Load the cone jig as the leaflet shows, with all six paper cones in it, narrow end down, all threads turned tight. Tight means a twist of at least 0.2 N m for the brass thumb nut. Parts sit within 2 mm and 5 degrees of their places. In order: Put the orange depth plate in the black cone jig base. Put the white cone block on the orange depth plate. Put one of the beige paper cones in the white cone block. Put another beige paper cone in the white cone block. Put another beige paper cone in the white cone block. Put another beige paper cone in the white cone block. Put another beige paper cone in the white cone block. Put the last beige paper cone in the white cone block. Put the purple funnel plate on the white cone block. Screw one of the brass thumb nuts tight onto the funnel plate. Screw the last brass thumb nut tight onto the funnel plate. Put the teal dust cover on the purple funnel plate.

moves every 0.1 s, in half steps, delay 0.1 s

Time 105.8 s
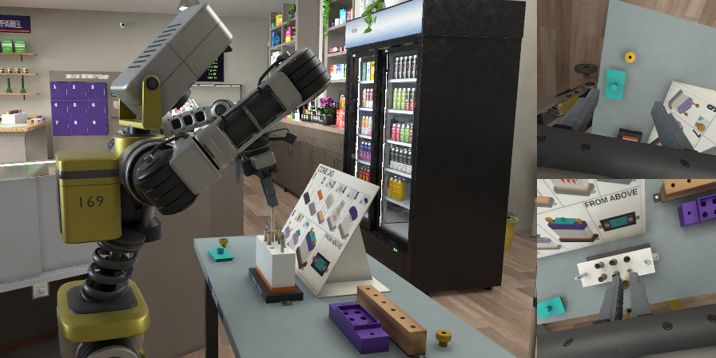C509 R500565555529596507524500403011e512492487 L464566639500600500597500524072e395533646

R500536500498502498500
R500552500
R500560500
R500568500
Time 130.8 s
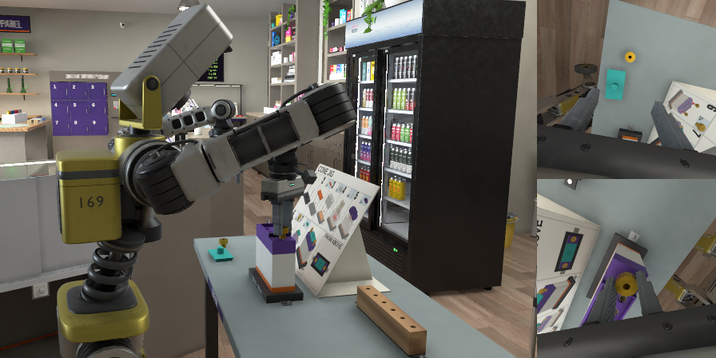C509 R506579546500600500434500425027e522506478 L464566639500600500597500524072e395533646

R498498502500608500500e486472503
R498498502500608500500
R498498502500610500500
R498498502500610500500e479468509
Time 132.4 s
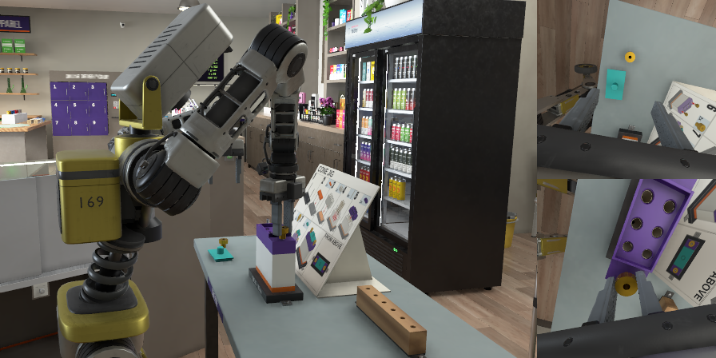C509 R506580546500600500574500568027e501481488 L464566639500600500597500524072e395533646

R498496502500600500500
R498496502500564500490
hold
hold
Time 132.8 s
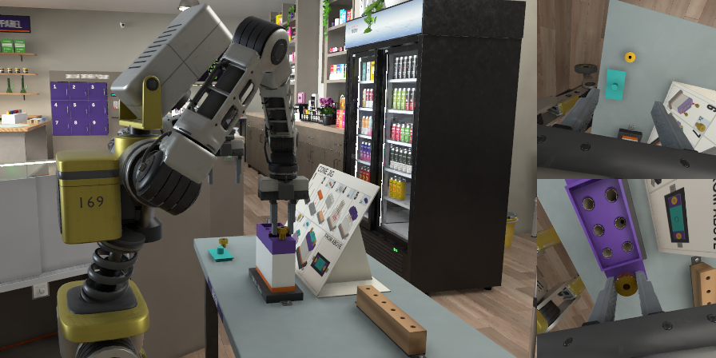C509 R506580546500600500599500516027e493477493 L464566639500600500597500524072e395533646

hold
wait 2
R498496502500454500510
R498496502500410500500
R498498500500392502500
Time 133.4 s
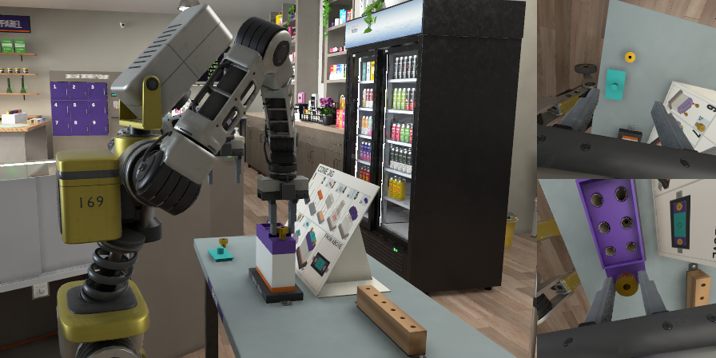C509 R505579546500600500589500546037e496478491 L464566639500600500597500524072e395533646

R500502498500390502500
R502502500500390500500
R502500500500392500500
R500500500500394500500
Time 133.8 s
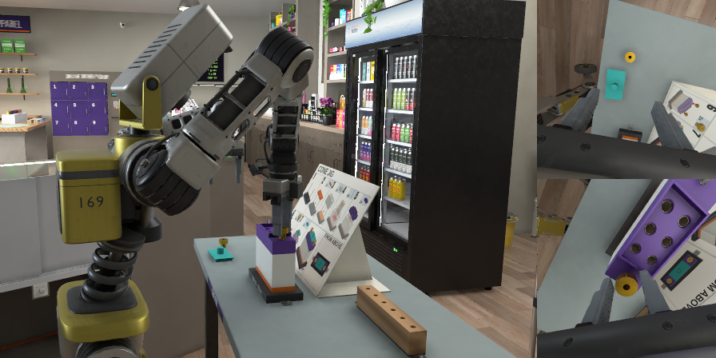C509 R505579546500600499537500593037e504483487 L464566639500600500597500524072e395533646

R500500500500394500500
R500500500500392500500
R500500500500392500500e527528487
R500500500500392500500
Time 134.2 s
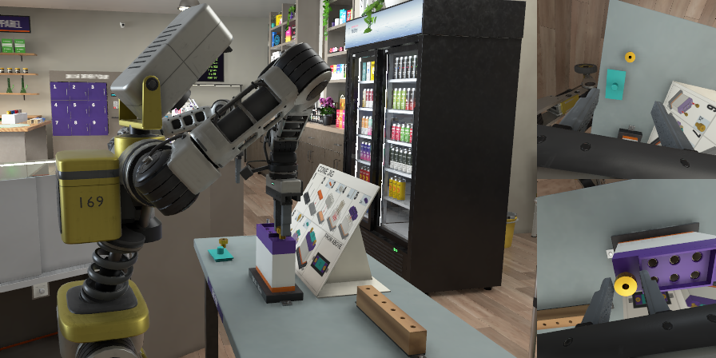C509 R506579546500600499459501591037e512490483 L464566639500600500597500524072e395533646

R500500500500392502500
R500502500500394502500
R500502500500394500500e517526491
R500500500500392500500
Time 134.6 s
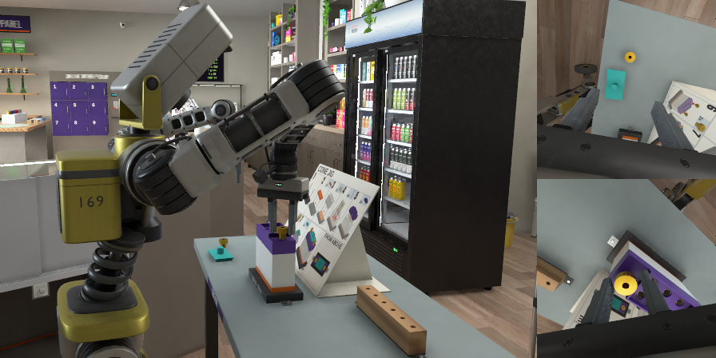C509 R506579546500600500406500534037e517497480 L464566639500600500597500524072e395533646

R500500500500392500500
R500500500500392502500e514522495
R498500498500392502500
R500500500500392500500
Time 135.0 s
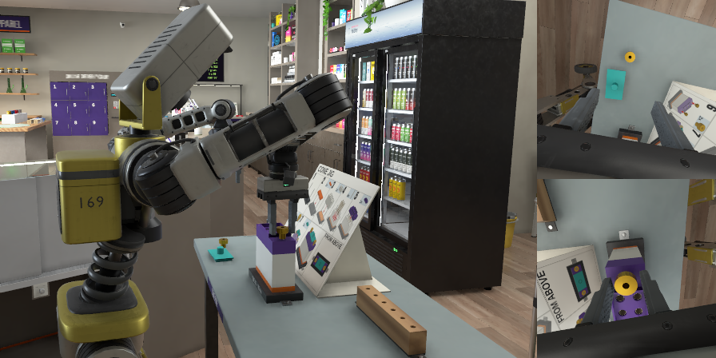C509 R506579546500600499411500455037e520502479 L464566639500600500597500524072e395533646

R500502500500392500500
R500500500500394500500e510522497
R500500500500394502500
R500500500500392502500
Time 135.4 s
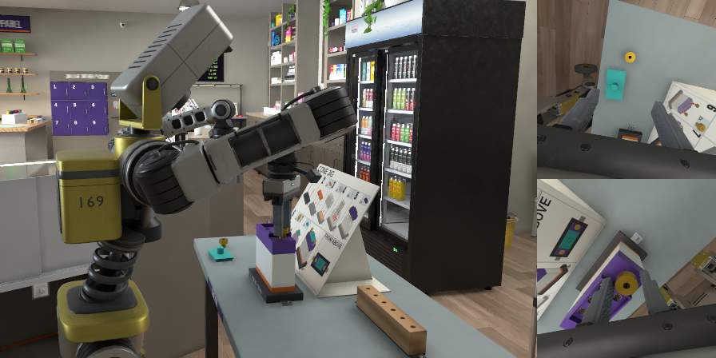C509 R505579546500600500470500405037e523508478 L464566639500600500597500524072e395533646

R500500500500392500500e506516498
R500500500500392500500
R500500500500400500500
R502502500500438500500
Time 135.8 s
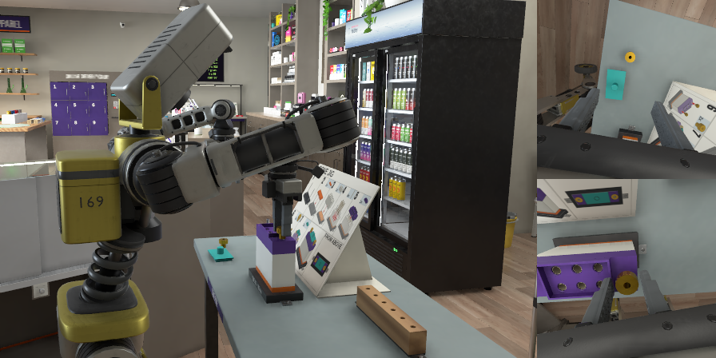C509 R505579546500600499548500412037e525512477 L464566639500600500597500524072e395533646

R500502500500484500482
R498500500500540500500e496488502
R498500500500586500500
R498500502500608500500
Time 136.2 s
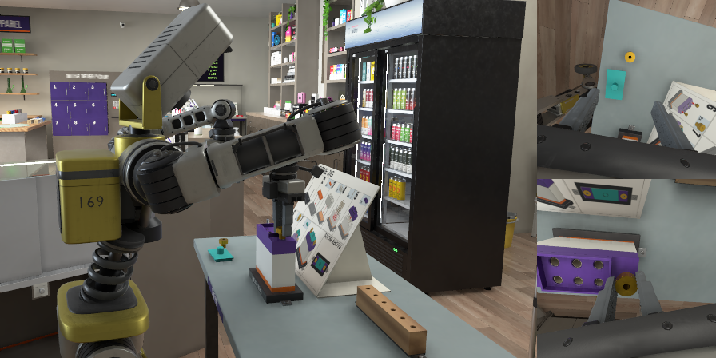C509 R506580546500600500544500410026e525513477 L464566639500600500597500524072e395533646

R498498500500610500500e490476503
R498498500500610500500
R498498500500610500490
R498498502500610500500
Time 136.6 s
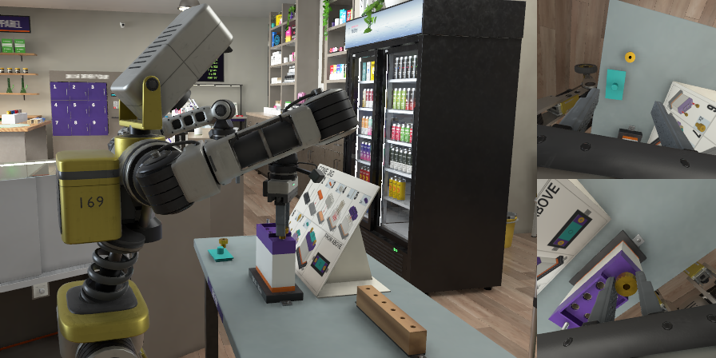C509 R506580546500600500465500406026e523509478 L464566639500600500597500524072e395533646

R498498502500610500500e488472507
R498498502500610498500
R498498502500610498500
R498498502500608500500e484472507
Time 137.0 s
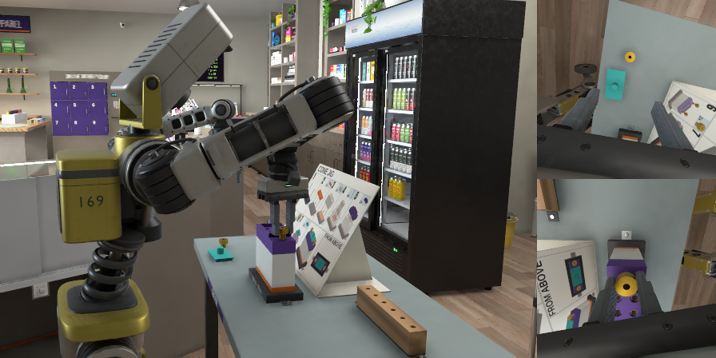C509 R506580546500600499408500462026e521503479 L464566639500600500597500524072e395533646

R498498502500608500500
R498498502500610500500
R498498502500610500500
R498498502500610498500e475466511
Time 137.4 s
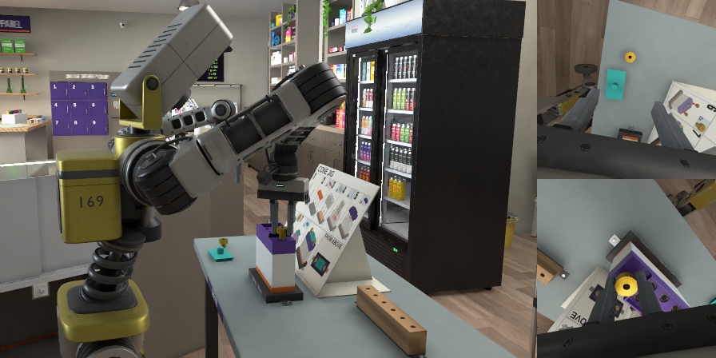C509 R506580546500600500409500541026e518498480 L464566639500600500597500524072e395533646

R498498502500610498500
R498498502500610500500
R498498502500610500500e469464516
R498498502500608500500
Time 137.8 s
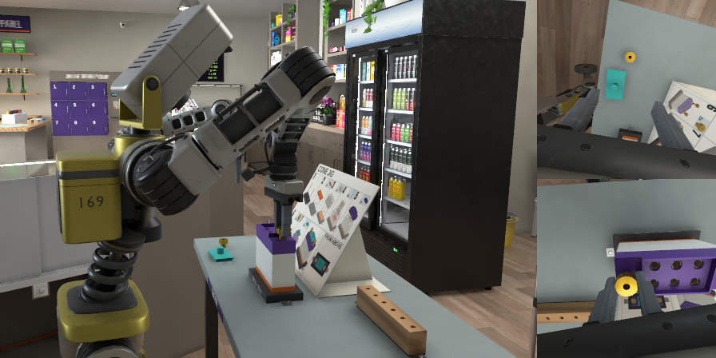C509 R506580546500600500468500595026e513492482 L464566639500600500597500524072e395533646

R498498502498608500500
R498498502498610500500
R498498502500610498500
R498498502498610498500
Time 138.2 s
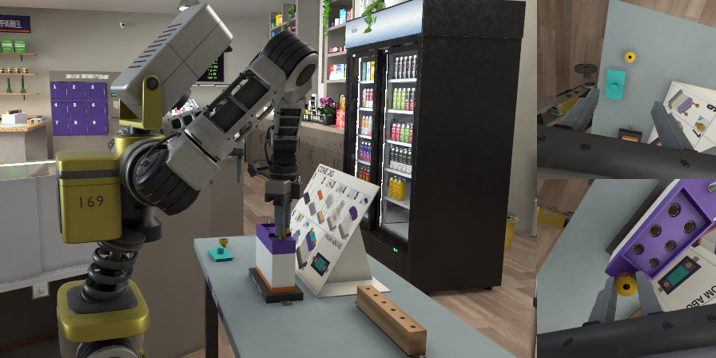C509 R506580546500600500547500588026e506484486 L464566639500600500597500524072e395533646

R498496502500610500500
R498496502500610500500
R498496502500602500500
R498496502500564500500
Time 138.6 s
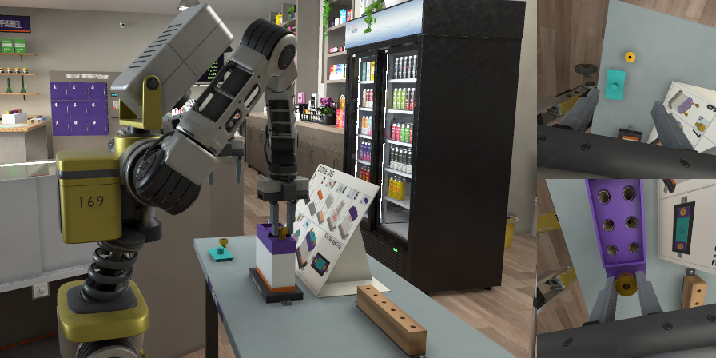C509 R506580546500600500596500526026e497478491 L464566639500600500597500524072e395533646

hold
hold
hold
R498496502500454500511
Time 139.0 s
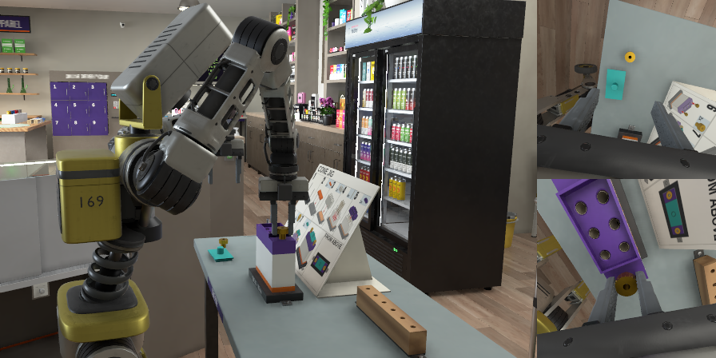C509 R506580546500600500600500507026e493477493 L464566639500600500597500524072e395533646

R498496502500408500500
R500498500500388500500
R502502498500388500500
R500502500500390500500
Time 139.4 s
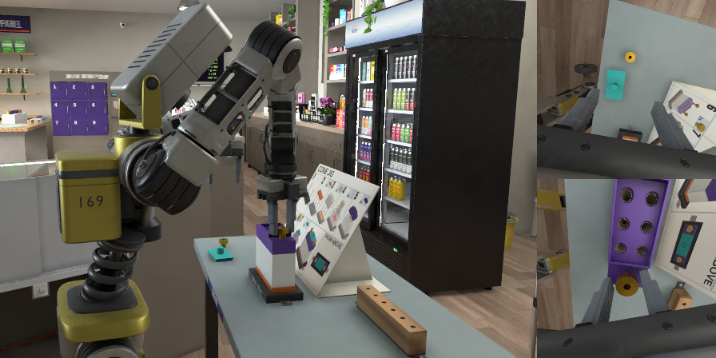C509 R506580546500600500575500566037e499480489 L464566639500600500597500524072e395533646

R500500500500390500500
R500500500500390500500
R500500500500390502500
R500500500500390500500
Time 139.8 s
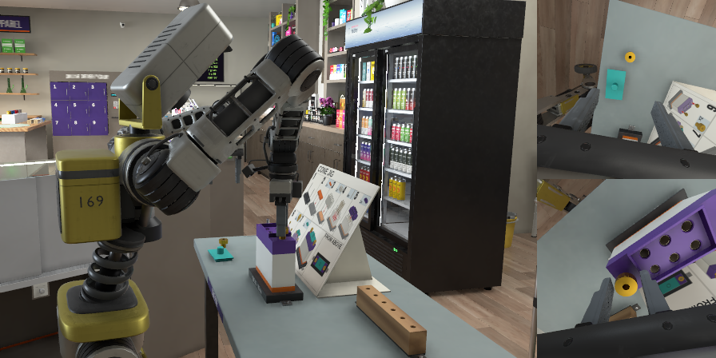C509 R505580546500600500503500600037e508486484 L464566639500600500597500524072e395533646

R500500500500392500500
R500500500500392500500
R500500500500390500500e521528491
R500502498500390500500
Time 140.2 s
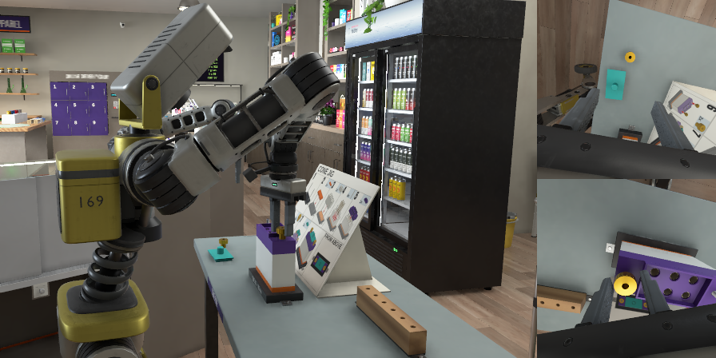C509 R506580546500600500429500570037e515494481 L464566639500600500597500524072e395533646

R500502498500390500500
R500500500500390502500
R500500500500390502500e514524495
R500500500500390500500
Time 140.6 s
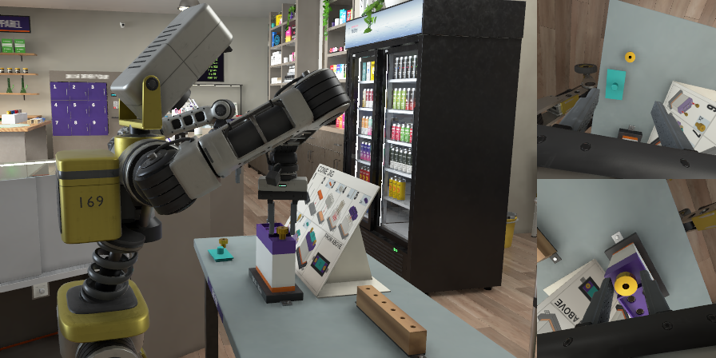C509 R506580546500600500400500496037e519501479 L464566639500600500597500524072e395533646

R500500500500390500500
R500500500500390500500
R500502500500390500500e510522497
R498502500500390500500
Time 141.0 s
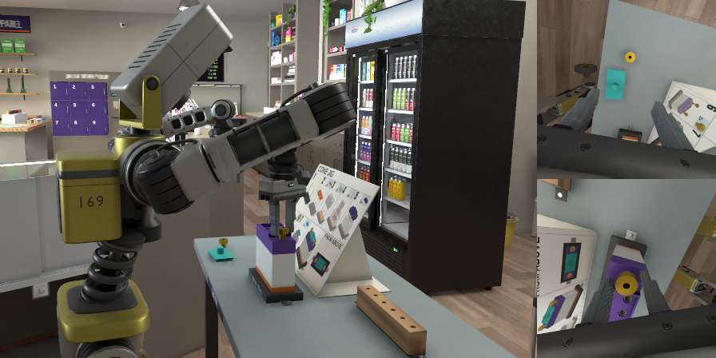C509 R506580546500600500435500424037e522506478 L464566639500600500597500524072e395533646

R500500502500390502500
R500500500500390502500e508520498
R502500500500390500500
R500500500500390500500
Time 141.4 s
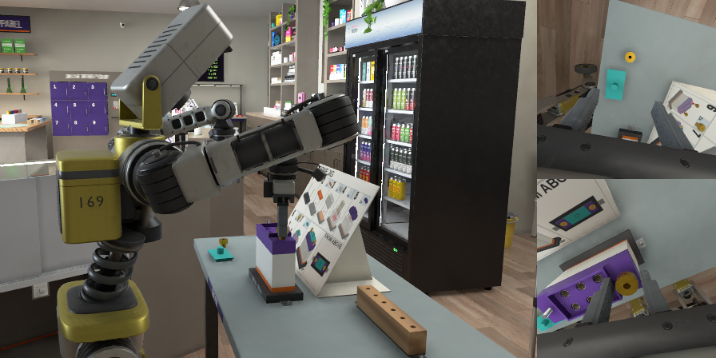C509 R506580546500600500512500401037e524511477 L464566639500600500597500524072e395533646

R500500500500390500500
R500500500500390500500e504514500
R500502500500398500500
R500500500500436500500
